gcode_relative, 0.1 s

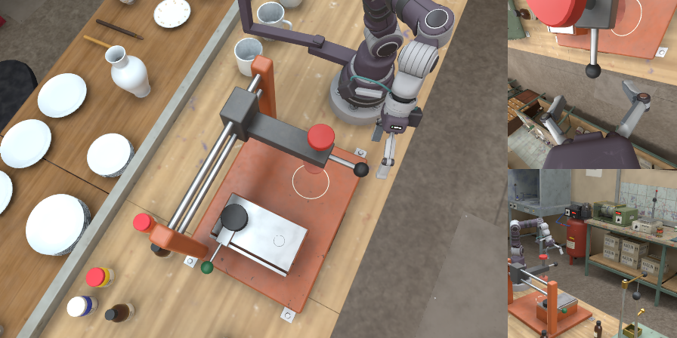R 271 85 270, 45 10 -89, -84 -29 -45, 90. Camera 541 33 849, -25 -23 -94, -46 88 -9

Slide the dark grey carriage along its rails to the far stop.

G91 G1 X-0.9 Y8.5 Z5.5 A0.0 B0.0 C1.8 S91.9
